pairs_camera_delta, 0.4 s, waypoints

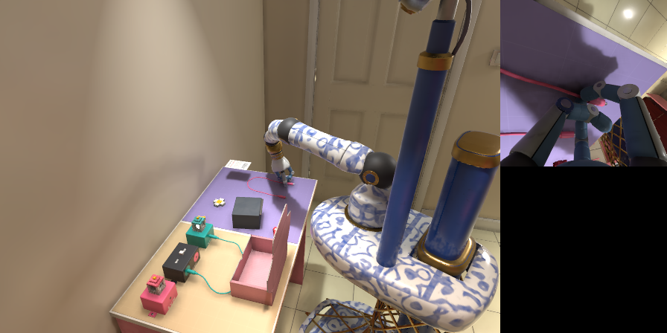R 177 88 1580, 32 87 37, 84 -7 -54, 14, tips 0 29 101, 8 -1 130, -8 0 130. Base. Camera 892, -4 -86 -51

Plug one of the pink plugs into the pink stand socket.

position x=+1 y=-2 z=-2 rotation rx=+0.0 ry=-0.4 rz=-0.3 grip=-3 thumb thumb_x=+0 thumb_y=+0 thumb_z=+0 index index_x=-14 index_y=-1 index_z=-11 middle middle_x=+15 middle_y=+0 middle_z=-11 | base forward=+0 left=+0 turn_left=+0.0
